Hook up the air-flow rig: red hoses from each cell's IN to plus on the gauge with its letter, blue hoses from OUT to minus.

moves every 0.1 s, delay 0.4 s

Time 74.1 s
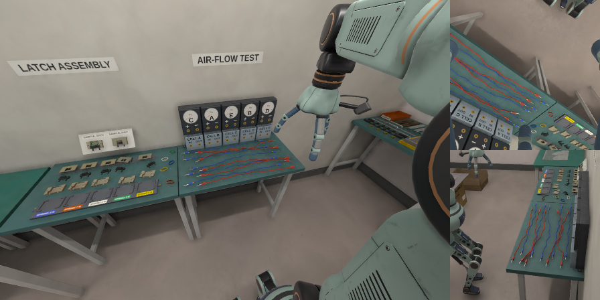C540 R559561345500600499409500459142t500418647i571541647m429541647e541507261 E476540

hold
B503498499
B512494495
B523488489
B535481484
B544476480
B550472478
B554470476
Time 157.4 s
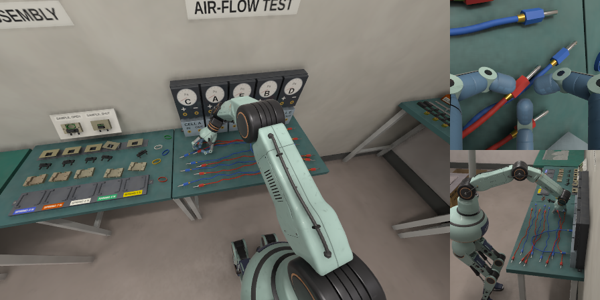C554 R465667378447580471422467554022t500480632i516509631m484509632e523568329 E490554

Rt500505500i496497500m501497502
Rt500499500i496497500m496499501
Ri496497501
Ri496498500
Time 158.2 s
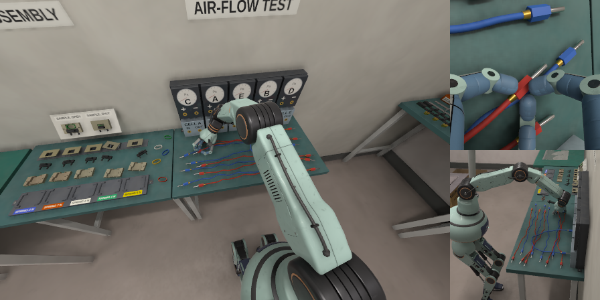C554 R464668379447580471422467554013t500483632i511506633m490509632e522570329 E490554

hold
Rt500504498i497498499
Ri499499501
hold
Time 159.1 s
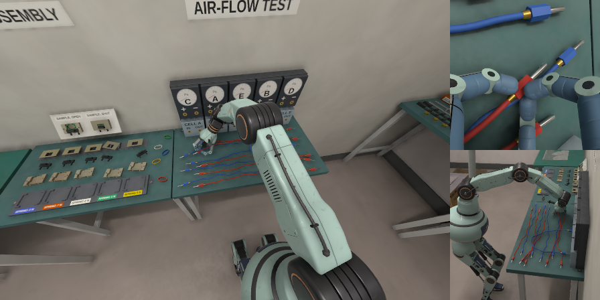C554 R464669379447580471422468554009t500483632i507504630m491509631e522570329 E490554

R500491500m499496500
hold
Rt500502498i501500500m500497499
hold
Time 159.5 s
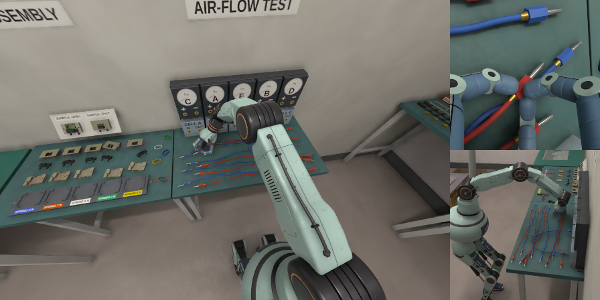C554 R465667378447580471422468554008t500484632i506503631m491509631e523569329 E490554

hold
hold
R496502493
R492504487
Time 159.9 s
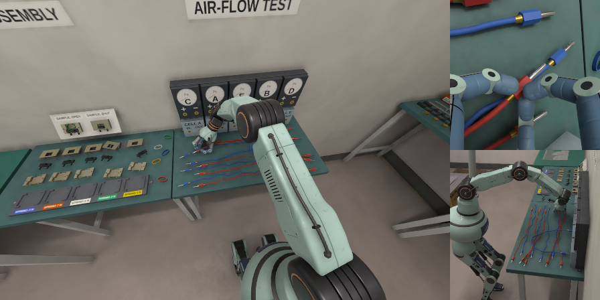C554 R464665378447580471422468554008t500484632i506504630m489508632e523568328 E490554

R493508490
R497511496t500501499m502498498
R500508499t500501500m501499500
Rt500499500i501501500m499500500
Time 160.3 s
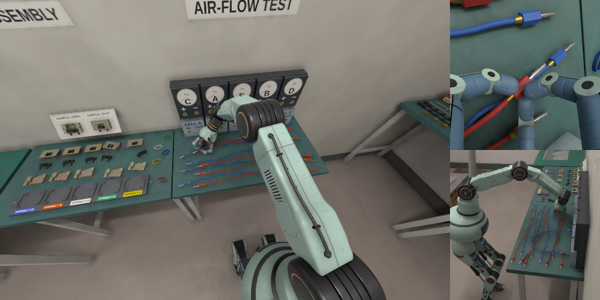C554 R464665377447579471422468554009t500483632i507504631m489508632e522567328 E490554

Rt500497500i502502500m496501501
Rt500494500i504503501m494503501
Rt500493500i510506501m491503501
Ri509506502m490503502
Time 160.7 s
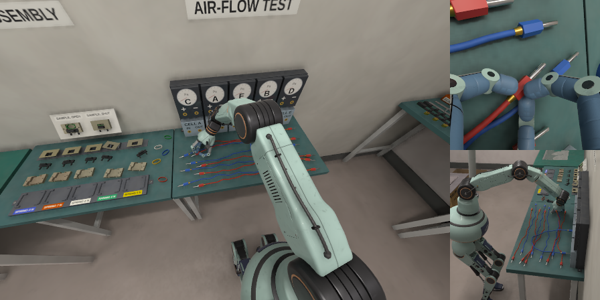C554 R462668375447579471422468554009t500483632i507503630m490508631e521568328 E490554

Rt500496501m490503502
Rt500497501i504502501m491502502
Rm492501502
Rt500498501m492501502
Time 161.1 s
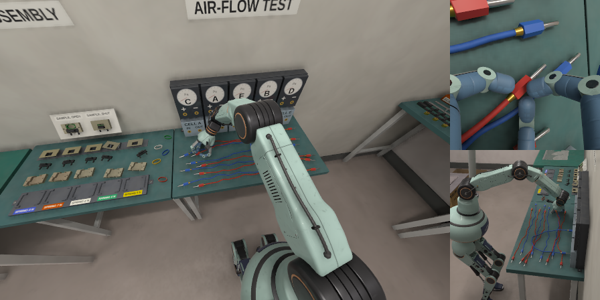C554 R462668375447580471422468554017t500479632i511506631m487510631e521568328 E490554

Rm493500503
R501501501m493500503
R501495501t500499501
R501488500m494500503
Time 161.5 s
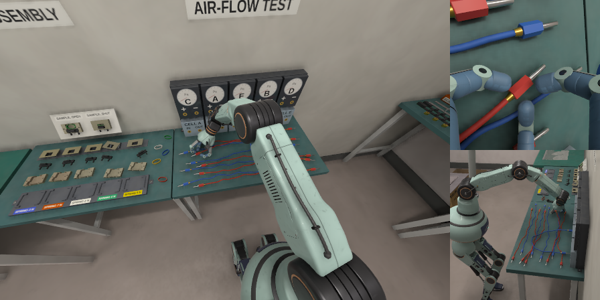C554 R462668375447580471422468554028t500476632i518510632m482512631e521567328 E490554

R505485498t500503500
R510485496t500504500m503500500
R512485495m505499498
R511486496
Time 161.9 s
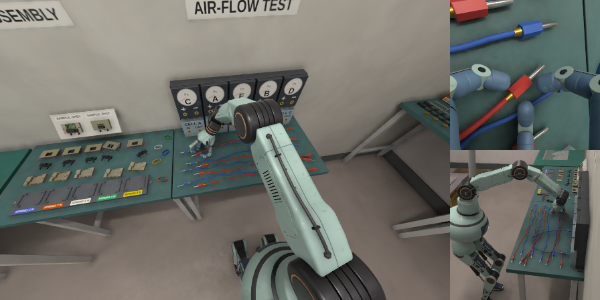C554 R462667375447580471422468554031t500475633i518510632m480512632e521567328 E490554

R507492497m503499499
Rm502500500
R500500500
hold
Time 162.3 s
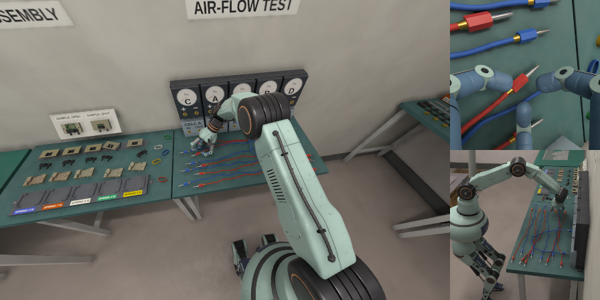C554 R466661373447580471422468554029t500478633i518510632m478512634e524560326 E490554

R500500501500501501500t500494499i505503500m495503500
R500500503501504503500t500488503i516509509m485509509
R499499504503508505500t500483511i520512514m481511514
R499499505506511507500t500483513i515509512
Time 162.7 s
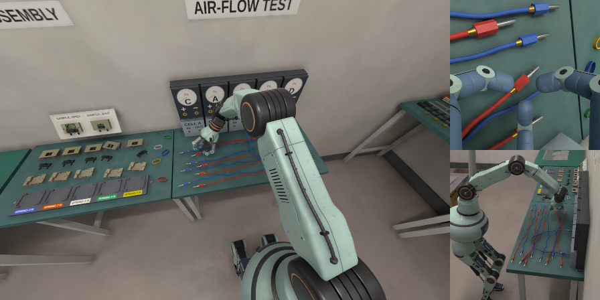C554 R467659372447580471422468554027t500478633i518510632m481511633e525558325 E490554

R499499505507513507500i508505506
R499499505508514505500t500495504
R498499505509515503500
R498499505509514501500
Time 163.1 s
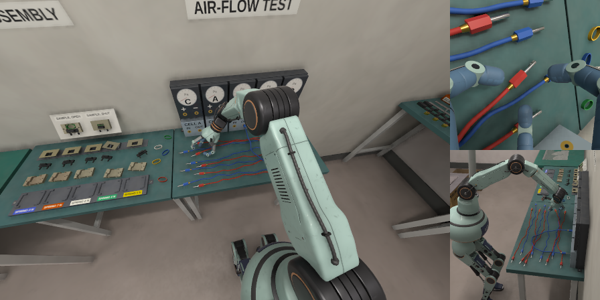C554 R467658374441577478428462559059t500465640i534519643m466520643e526556325 E490554

R499499505509514499500t500498500
R498499505510514497500
R498499504510514495500
R497499504510513493500
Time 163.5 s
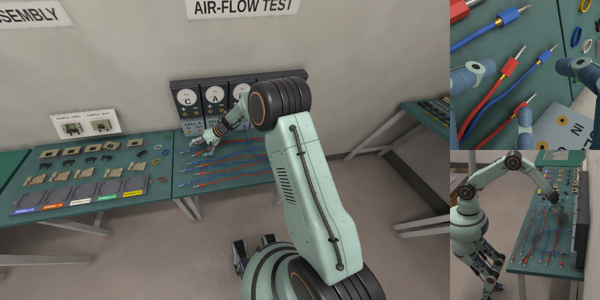C554 R466658377433574500445450567072t500457647i538522646m462522647e528549321 E490554

R497499505509513491500
R497499506508512490500
R497499506506512489500
R498499506504512488500
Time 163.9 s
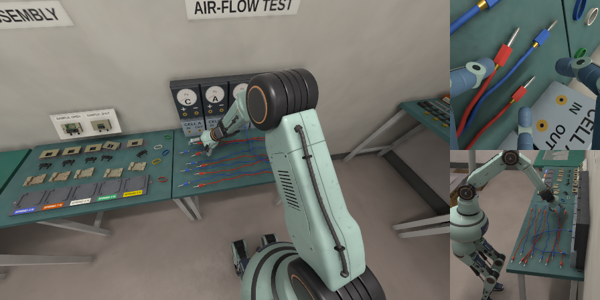C554 R466658380440576524456443569073t500456647i538522646m462522647e526543316 E490554

R497498507503512487500
R497498508501512487500
R497499508497512488500
R497500508493512490500
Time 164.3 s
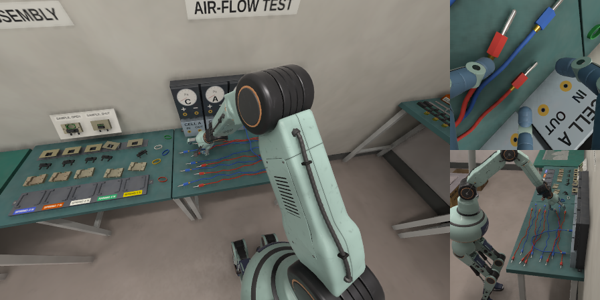C554 R466657382458581541459442571073t500455647i538522646m462522647e521539311 E490554

R496502507490511492500
R497503508488511494500
R497505507487510497500
R498508505488507499500
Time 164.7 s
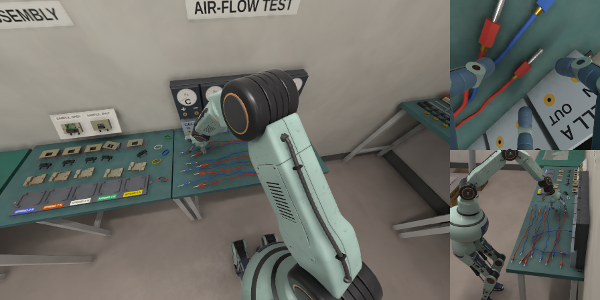C554 R465657385481587545463451579073t500455647i538522646m462522647e514540308 E490554

R498511504491504500500
R499512502495502500500
R500511501498501500500
R498506504
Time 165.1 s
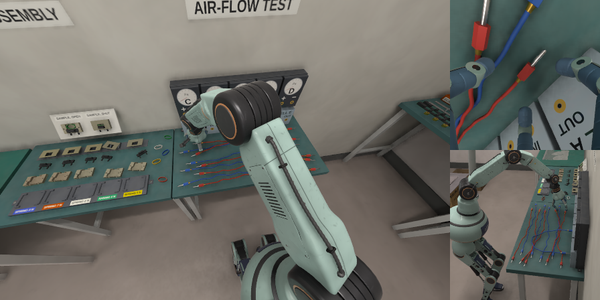C554 R464659387493595530472469591073t500455647i538522646m462522647e510547312 E490554

R496502508
R495500510
R495500510
R494500510
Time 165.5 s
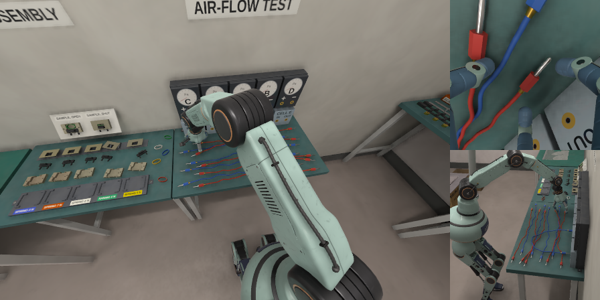C554 R464664388493597523475476594073t500455647i538522646m462522647e509553315 E490554

R494500511
R494501511
R495498509t500501500
R497491504500499500500
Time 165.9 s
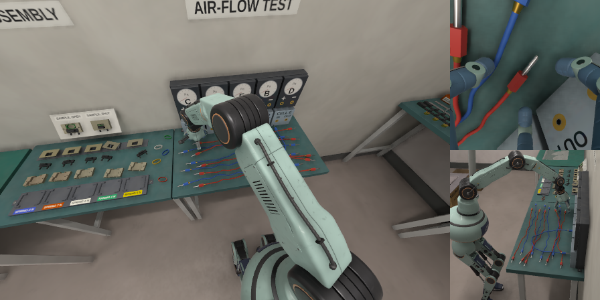C554 R461664392493597523475476594073t500455647i538522646m462522647e508557317 E490554

R500483499500498501500t500505495i494497493m505497493
R502480494497493502500t500509492i489494487m510494486
R505484490494488503500t500512487i489494488m510494487
R506491487492485503500t500511490i491494492m509494492
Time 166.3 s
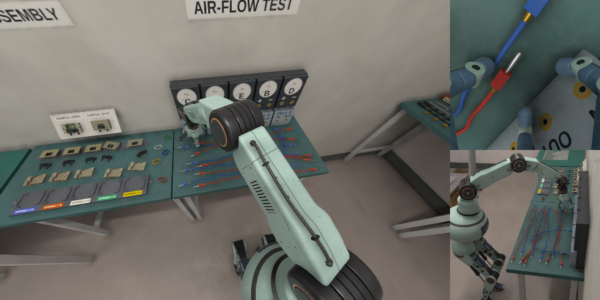C554 R459663396493597523475476594073t500455647i538522646m462522647e507561318 E490554

R507496486491484504500t500508493i491495497m509494497
R506499486491485505500t500505498i492495499m509495499
R506501487491485507500t500503499i495497499m505497499
R506502487492485508500t500504500i497498500m503498500
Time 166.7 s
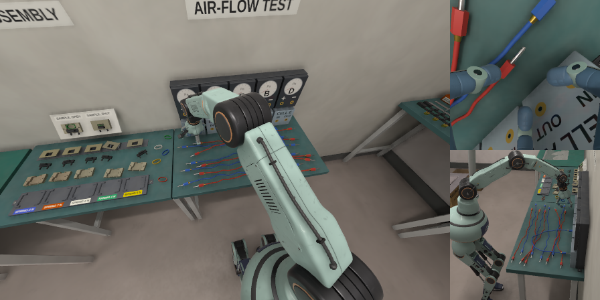C554 R460656393488598516464480591049t500466637i527516634m472516634e509556317 E490554

R506502487493485509500t500506500
R506502487494486510500t500500499i497498499m503498499
R506503488494486511500t500499498i495497497m505497497
R506503487495487512500t500500499i499499499m502500499
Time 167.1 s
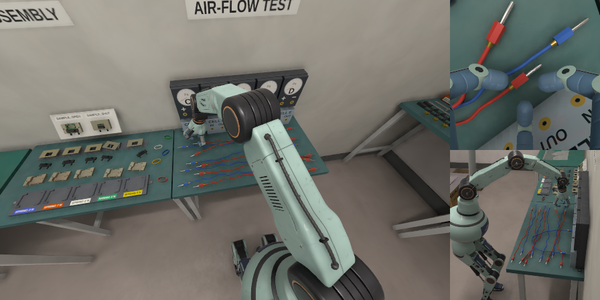C554 R462656386477597500445487582032t500473633i520511633m480511633e514555319 E490554

R506503487495487513500t500504499i497499498m503499498
R507503485496488513500i498499499m502499499
R507505484496489513500t500502502i502502502m497501502
R506504485497492512500t500501501
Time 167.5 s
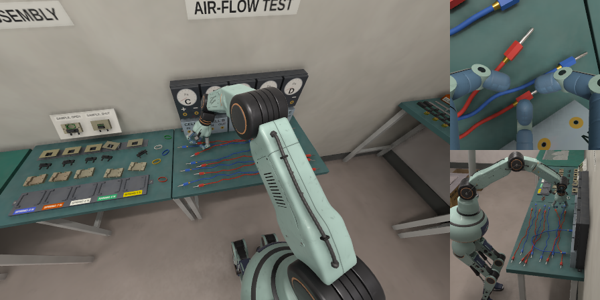C554 R464656380464592485430484570026t500475631i516509631m484509631e518555321 E490554

R506503487498494510500t500500501
R503501493499497506500i502501501
R501501498499499502500
hold
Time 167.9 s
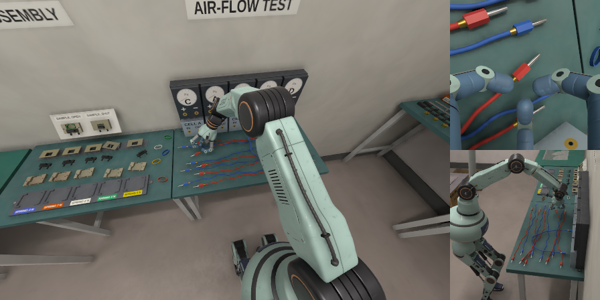C554 R467658373450582473424473559023t500478632i516509631m484509631e523556324 E490554

R500500500
R499500500t500501500i499499499m501500499
R495503501501499500500t500503499i496498498m504498498
R490508503501498500500t500501500i500499500m501500500
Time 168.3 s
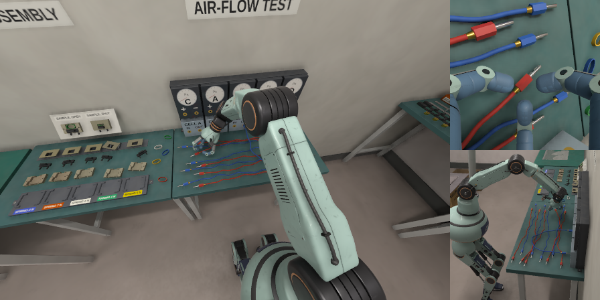C554 R468658370445578470424469556026t500479632i518511633m481510633e525556325 E490554

R487512504t500502499i498498499m503499499
R486514504501499499500t500499501i501500501m499500501
R490514502501499499500t500500501m500500501
R495515501
R499514501499500500500
